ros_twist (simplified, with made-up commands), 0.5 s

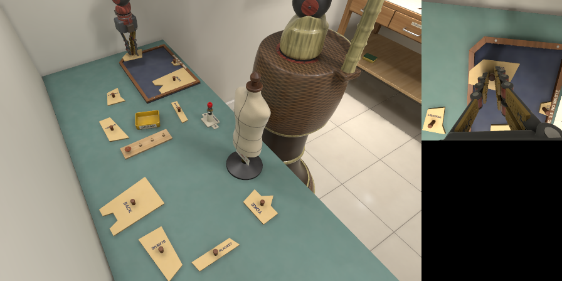R 574 -602 89, 2 -12 -99, -98 -21 1, 12. Base. Camera 790 725 852, -29 -59 -75, -89 45 -1

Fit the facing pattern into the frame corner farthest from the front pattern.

twist: {linear: {x: -0.006, y: -0.062, z: -0.058}, angular: {x: -0.01, y: -0.01, z: 0.06}}
gripper: {position: 0.007}
cmd_vel: {linear: {x: 0.000, y: 0.000}, angular: {z: 0.000}}
